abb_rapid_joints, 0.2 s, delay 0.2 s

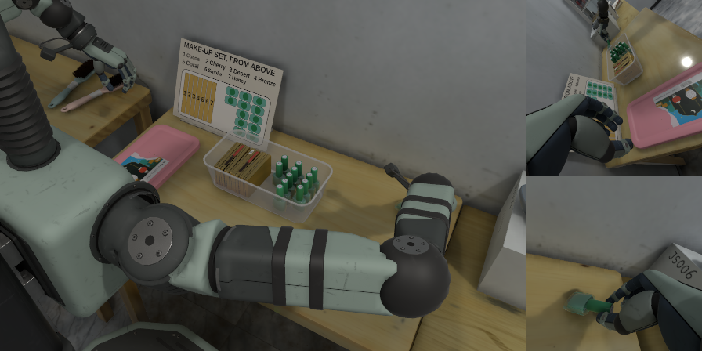R joints 117 71 45 93 31 9 -35, 563 -422 50, 18 32 -93, 88 -48 1, 6, tips 12 25 105, 13 50 106, 5 36 61, -8 34 54. L joints 140 80 59 119 65 -28 -102, 399 281 174, 1 0 -100, -47 88 -1, 23, tips 12 -22 104, 18 -57 105, 4 -57 106, -11 -57 102. Torso joints 619. Base. Camera -146 -520 795, 57 41 -71, 57 -82 -1
T_ROB_R: MoveAbsJ [117.2,70.6,44.5,92.5,30.7,8.9,-34.6], vmax, fine, tool0;
T_ROB_R: g_MoveTo 5.9;
T_ROB_R: Set_thumb [12.3,24.7,104.9];
T_ROB_R: Set_index [13.1,49.9,105.8];
T_ROB_R: Set_middle [5.2,36.4,61.0];
T_ROB_R: Set_ring [-8.2,34.0,54.4];
T_ROB_L: MoveAbsJ [140.2,80.0,59.2,119.3,64.6,-28.4,-101.9], vmax, fine, tool0;
T_ROB_L: g_MoveTo 22.6;
T_ROB_L: Set_thumb [12.2,-21.7,104.2];
T_ROB_L: Set_index [17.7,-56.7,105.1];
T_ROB_L: Set_middle [3.7,-57.0,105.7];
T_ROB_L: Set_ring [-10.7,-56.8,102.3];
Set_torso [618.8];
Set_base [0.0,0.0,0.0];

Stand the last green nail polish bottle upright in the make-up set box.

T_ROB_R: MoveAbsJ [118.2,68.6,45.3,93.3,32.9,9.5,-32.1], vmax, fine, tool0;
T_ROB_R: g_MoveTo 3.3;
T_ROB_R: Set_thumb [12.2,26.7,104.4];
T_ROB_R: Set_index [12.9,48.1,105.2];
T_ROB_R: Set_middle [5.2,36.3,60.8];
T_ROB_R: Set_ring [-8.2,33.6,54.8];
T_ROB_L: g_MoveTo 23.2;
T_ROB_L: Set_thumb [12.5,-21.0,104.2];
T_ROB_L: Set_index [17.7,-56.7,105.2];
T_ROB_L: Set_ring [-10.7,-56.3,102.3];
